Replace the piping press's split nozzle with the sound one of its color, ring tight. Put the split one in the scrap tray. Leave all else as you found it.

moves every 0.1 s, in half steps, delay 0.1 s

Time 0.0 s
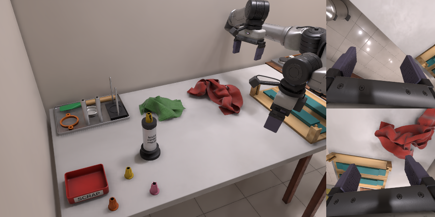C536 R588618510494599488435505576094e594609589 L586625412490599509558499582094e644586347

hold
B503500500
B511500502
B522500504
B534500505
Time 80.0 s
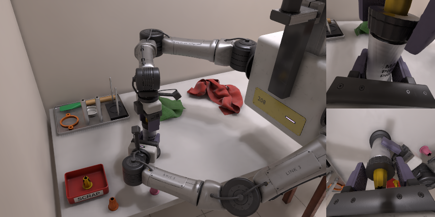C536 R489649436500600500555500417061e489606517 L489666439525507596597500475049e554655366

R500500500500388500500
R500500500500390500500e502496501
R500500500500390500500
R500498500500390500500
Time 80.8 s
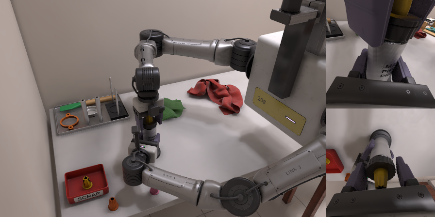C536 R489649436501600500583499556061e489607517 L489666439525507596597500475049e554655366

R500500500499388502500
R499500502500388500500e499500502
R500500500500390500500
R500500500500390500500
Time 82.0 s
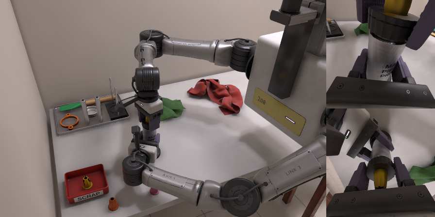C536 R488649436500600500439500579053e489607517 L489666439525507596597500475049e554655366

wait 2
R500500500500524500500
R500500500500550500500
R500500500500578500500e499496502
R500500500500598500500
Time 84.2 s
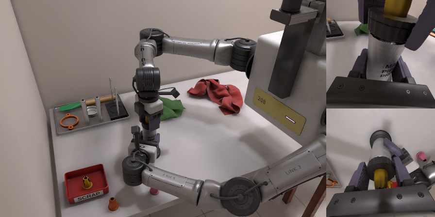C536 R489650436500600500551500414053e489606517 L489665439525507596597500475049e554655366

R498500499498598499500e502496501 Le500502500
R498500499498584499500
R498500499498568499500
R498500499498556499500
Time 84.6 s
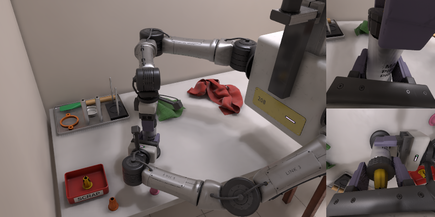C536 R489650436500600500484500401053e489606517 L489665439525507596597500475049e554655366

R498500499500544500500
R498500499500536500500
R498500499500532500500
R499500502499530502500
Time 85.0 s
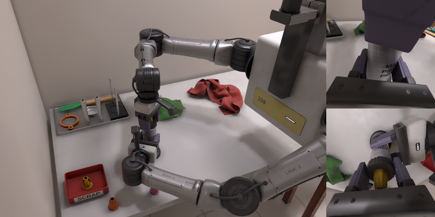C536 R489650436501600500453501412053e489606517 L489666439527507596596500473049e554655366

R499500502499528502500
R497500501500524500500
R498500499500518500500
hold
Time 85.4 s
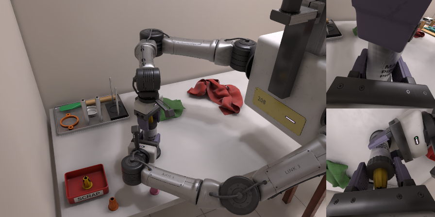C536 R489650436500600500440500420054e489606517 L490666439528507596596500472049e553655367

hold
hold
R500500500498516499500e502494501
R500500500498524499500
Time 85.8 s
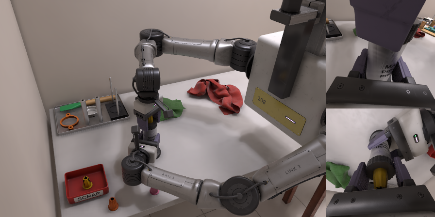C536 R489650436500600500437500422053e489606517 L490665439527507596596500473049e553655366

R500500500500522500500
hold
hold
hold
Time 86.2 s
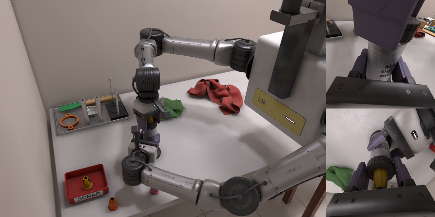C536 R489650436500600500429500429054e489606517 L490665439527507596596500473049e553655366

R500500500500502500522 L499500502500496500526
hold
hold
hold
hold
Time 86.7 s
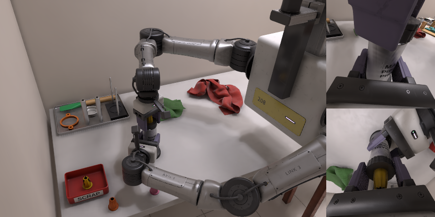C536 R489650436500600500429500429053e489606518 L489665439526507596596500474052e554655366

R500500500500502500500
hold
hold
R500494500 L498500492500500500505
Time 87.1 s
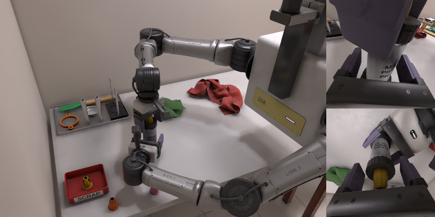C536 R489650436500600500428500430075e489606517 L489665439525507596597500475075e554656366

R500480500 L495498481
R498458499499500502500 L489486461
R498434499498498503500 L482470440497500501500
R502428501497492510500 L480450429493500503500
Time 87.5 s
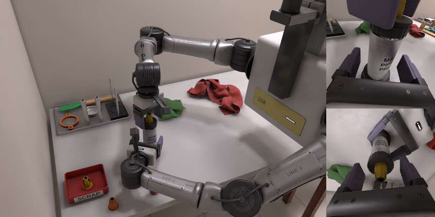C536 R489644436499600499429499430075e489604517 L488664434525507596597500475080e554655364

R509438505493484519500 L481432430486500503500
R519452511489480526500 L483424439484500504500
R527462517487480529500 L486422450484500504500
R535468519489480531500 L489432461485500505500
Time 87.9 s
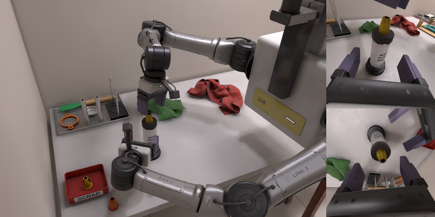C536 R491632437486599492438485423075e490598520 L484650420525517595597500475080e552646354

R539476521491480527500e518482536 L493452473489500503500
R535484519492484521500 L498474485495502501500
R526492515493490515500
R515498509498494508500 L499498502500500500500
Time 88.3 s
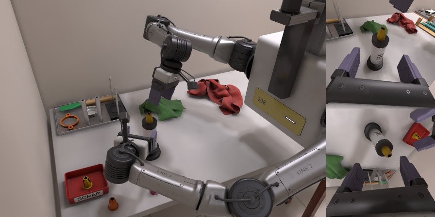C536 R498627441470594483452469418075e494595528 L483641415525524594597500474080e550638350

hold
L498500499
R500500500498500499500
L500500500
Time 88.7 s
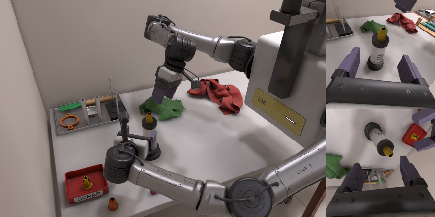C536 R500627442468593482454468417075e495595529 L483641415525524594597500475080e550637350

R500500500500500500500
hold
hold
hold
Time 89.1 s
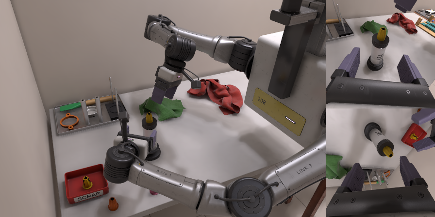C536 R500627442468593481454467417075e495595529 L483641415525524594597500475080e550637350

hold
hold
hold
hold
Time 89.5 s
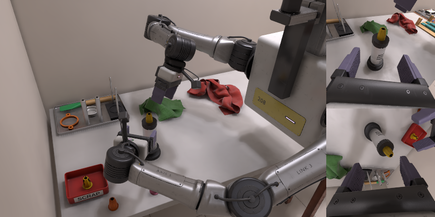C536 R500627442468593481454467417075e495595529 L483641415525524594597500475080e550637350

hold
hold
hold
hold
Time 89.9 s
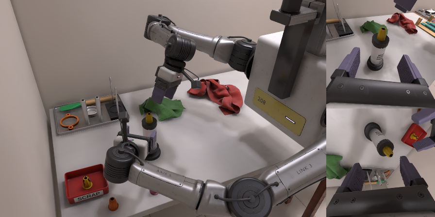C536 R500627442468593481454468417075e495595529 L483641415525524594597500475080e550637350

done
